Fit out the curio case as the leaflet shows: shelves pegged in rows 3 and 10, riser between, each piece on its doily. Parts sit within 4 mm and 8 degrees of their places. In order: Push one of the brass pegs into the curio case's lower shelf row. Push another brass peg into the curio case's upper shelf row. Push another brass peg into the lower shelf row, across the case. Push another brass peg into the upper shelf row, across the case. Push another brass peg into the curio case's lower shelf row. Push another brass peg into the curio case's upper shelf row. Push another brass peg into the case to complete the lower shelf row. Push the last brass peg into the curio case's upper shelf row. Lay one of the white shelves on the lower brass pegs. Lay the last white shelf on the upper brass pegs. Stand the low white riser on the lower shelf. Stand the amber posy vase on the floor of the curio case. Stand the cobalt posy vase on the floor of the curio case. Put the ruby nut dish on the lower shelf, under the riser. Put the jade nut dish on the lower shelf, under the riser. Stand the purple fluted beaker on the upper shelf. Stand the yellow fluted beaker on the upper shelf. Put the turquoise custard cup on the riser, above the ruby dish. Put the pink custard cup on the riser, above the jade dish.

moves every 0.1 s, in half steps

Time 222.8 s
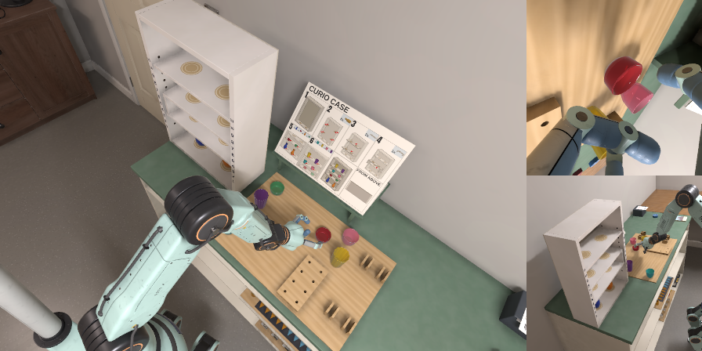C555 R554755360567568530562427528071t500528602i544525647m456526646e477636319

R538534508
R539538511
R539538514502500499500
R534536514
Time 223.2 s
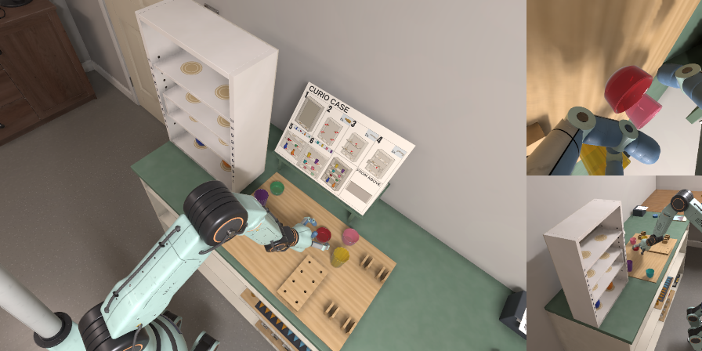C555 R562763362567568530562427528071t500528602i544525647m456526646e484644322

R526528511
R520518508
R509510504
R503504501
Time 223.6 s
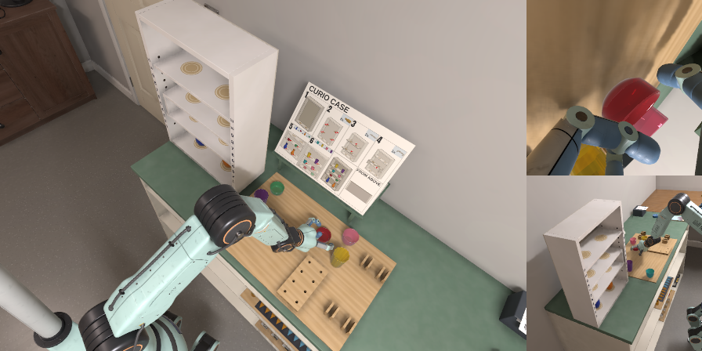C555 R567767364567568530562427527071t500528602i544525647m456526646e488649324

hold
hold
Ri492495500m508495500
Ri487492500m512493500
Rm511493500
